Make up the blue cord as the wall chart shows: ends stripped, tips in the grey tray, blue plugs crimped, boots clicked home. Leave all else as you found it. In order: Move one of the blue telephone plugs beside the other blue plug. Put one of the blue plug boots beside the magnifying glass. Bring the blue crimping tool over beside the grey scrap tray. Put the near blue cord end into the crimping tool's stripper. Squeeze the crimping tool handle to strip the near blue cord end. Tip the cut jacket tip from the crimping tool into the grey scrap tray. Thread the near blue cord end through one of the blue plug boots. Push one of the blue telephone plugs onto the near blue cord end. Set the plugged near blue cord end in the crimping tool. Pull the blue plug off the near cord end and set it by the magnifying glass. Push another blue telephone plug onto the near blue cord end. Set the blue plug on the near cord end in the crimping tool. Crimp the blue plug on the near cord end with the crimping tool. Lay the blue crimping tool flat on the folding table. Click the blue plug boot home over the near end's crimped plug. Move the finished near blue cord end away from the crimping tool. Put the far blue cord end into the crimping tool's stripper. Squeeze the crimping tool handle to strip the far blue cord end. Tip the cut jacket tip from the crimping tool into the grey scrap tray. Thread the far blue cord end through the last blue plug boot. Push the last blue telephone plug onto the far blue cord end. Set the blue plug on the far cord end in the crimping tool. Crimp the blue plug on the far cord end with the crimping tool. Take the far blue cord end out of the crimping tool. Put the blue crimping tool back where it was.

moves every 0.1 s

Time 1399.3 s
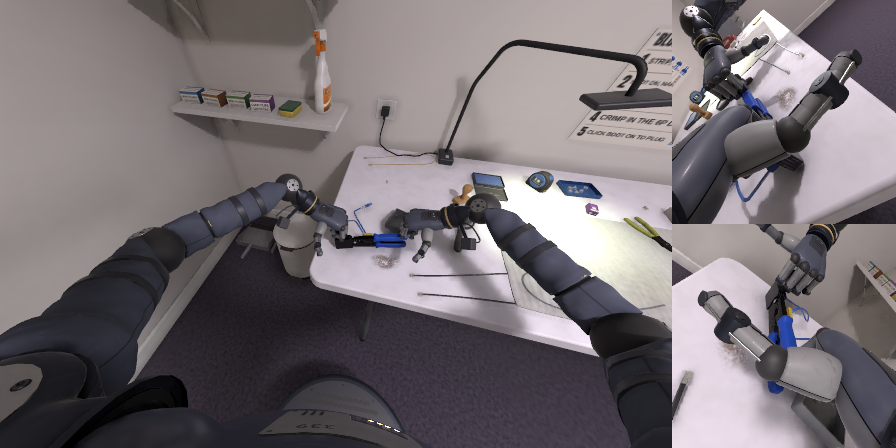C549 R552634356483598507407482533000t618535548i521542563m506541565r490538559l479538555e613592276 L502636357519598496405519525000t618459537i520458564m506460564r491462559l481461554e413588315 E509549

Rm499501502
Rt500501498m498500501
Rt500502497m497499500
R499509499m498497499 L498512498499502503500t500504508l500500501
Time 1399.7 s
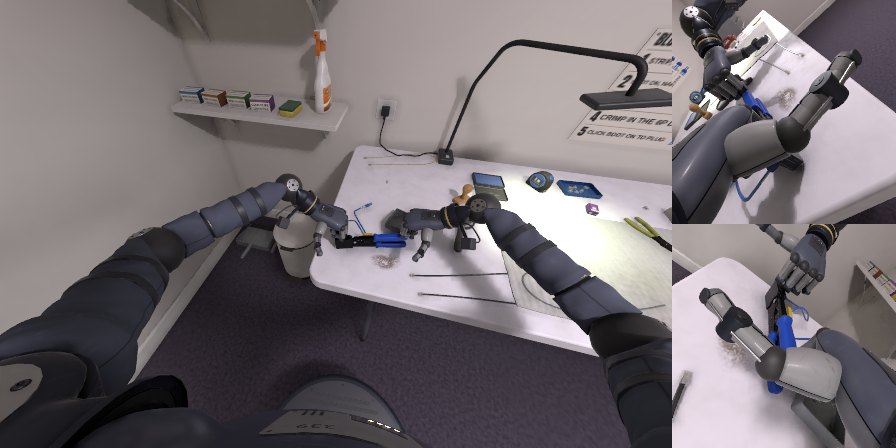C549 R552634356483598507407482533000t618537546i521542563m504541564r490538559l479538555e613592276 L502636357519598496405519526000t618460538i520458564m506459564r491462559l481461554e413588315 E509549

R499511498t500501498m499496498 L499511499499505503500
R499512497m501497498 L499509499499505502500
R500513497m503498499 L500505499499503502500t500500501
R501513497t500500499m504501501 L500501499t500499499
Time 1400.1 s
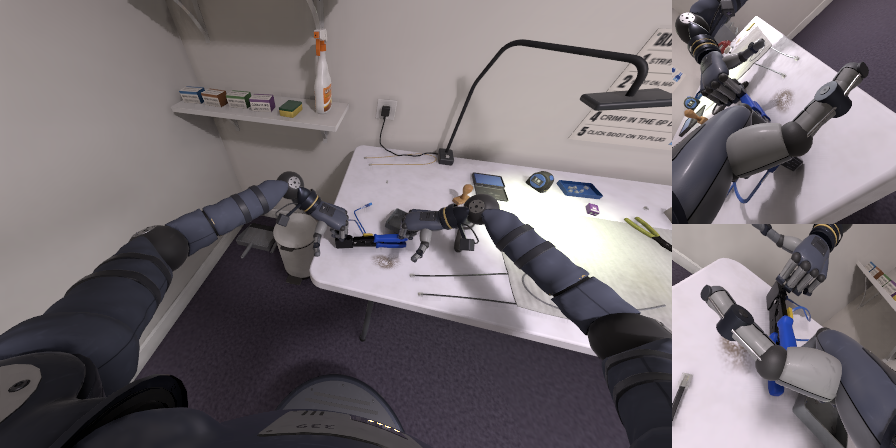C549 R552635356483598507407482532000t618538545i520542563m506538562r490538559l479538555e613592276 L502635357518598495407518530000t618463545i520458564m506459564r491462560l481461554e415588316 E509549

Ri500501501m503503503 L501497501t500499498
Ri500501502m501505504 L503493502
Rm499505504 L508486501
R498510499i501501503m497504504 L509484501
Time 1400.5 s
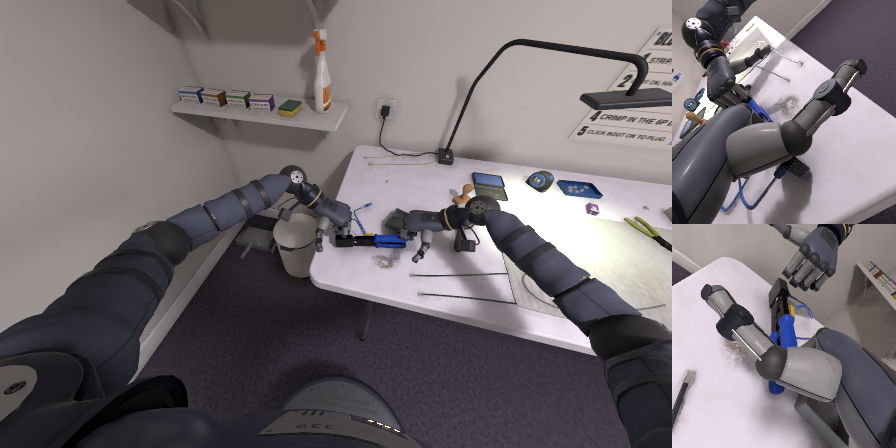C549 R552636356483598507407481533000t618537544i520542564m507543564r490538559l479538555e613592275 L504630357517598495406517531000t618462543i520458564m506459564r491462560l481461554e416586317 E509549

Ri501500503m497501503
Ri501500502m497497502 L501499501
Ri500499500m497495500
Ri499500498m498493497
